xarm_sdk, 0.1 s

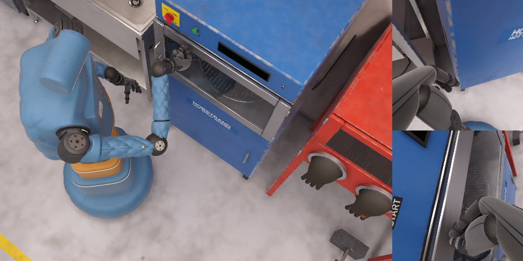R 509 180 1190, 19 95 -26, 70 -32 -64, 0, tips 16 40 123, 24 51 124, 6 50 124, -13 52 121. L 241 231 699, 8 -54 -84, -59 -70 40, 93, tips 17 8 123, 29 -101 125, 6 -102 124, -18 -102 121. Camera 348 -823 2779, 9 36 -93, 99 -15 4
right.set_servo_cartesian([509.5, 180.1, 1190.0, -112.4, -46.4, 5.4])
right.set_gripper_position(0)
right.move_thumb(16.4, 40.3, 122.9)
right.move_index(23.9, 51.4, 124.4)
right.move_middle(5.6, 50.3, 124.2)
right.move_ring(-13.0, 51.6, 121.2)
left.set_servo_cartesian([240.9, 231.3, 698.6, 154.7, -21.8, -30.0])
left.set_gripper_position(825)
left.move_thumb(16.6, 8.1, 123.4)
left.move_index(28.6, -101.4, 125.1)
left.move_middle(5.6, -101.9, 124.2)
left.move_ring(-17.5, -102.0, 121.4)

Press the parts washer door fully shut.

right.set_servo_cartesian([516.0, 186.9, 1189.8, -112.2, -47.0, 4.8])
right.move_thumb(16.4, 42.5, 122.2)
right.move_index(23.8, 49.2, 123.6)
right.move_middle(5.6, 50.1, 123.6)
right.move_ring(-13.5, 52.3, 121.2)
left.set_servo_cartesian([240.9, 231.1, 698.7, 154.8, -21.8, -30.1])
left.move_thumb(16.5, 8.1, 123.5)
left.move_index(28.5, -102.2, 124.3)
left.move_middle(5.6, -102.6, 123.9)
left.move_ring(-18.0, -102.1, 121.4)
